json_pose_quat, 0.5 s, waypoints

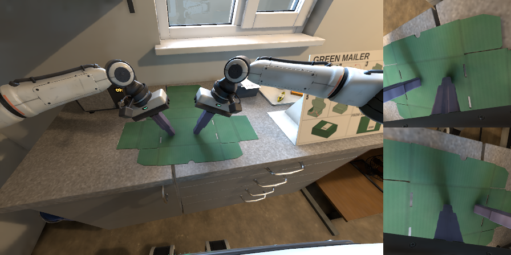R 495 -56 18, 1 40 -92, 2 92 40, 0. L 496 44 18, -1 -41 -91, 3 91 -41, 0. Base. Head -5 47. Camera 149 -7 408, 68 -6 -73, -8 -100 0
{"right": {"position": [0.495, -0.056, 0.018], "rotation": [0.004, 0.013, 0.979, 0.203], "gripper": 0.000}, "left": {"position": [0.496, 0.044, 0.018], "rotation": [0.002, -0.013, -0.978, 0.209], "gripper": 0.000}, "base": [0.000, 0.000, 0.000], "head": [-0.082, 0.820]}

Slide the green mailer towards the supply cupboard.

{"right": {"position": [0.481, -0.031, 0.015], "rotation": [0.003, 0.024, 0.978, 0.208]}, "left": {"position": [0.484, 0.069, 0.014], "rotation": [0.009, -0.028, -0.979, 0.204]}}
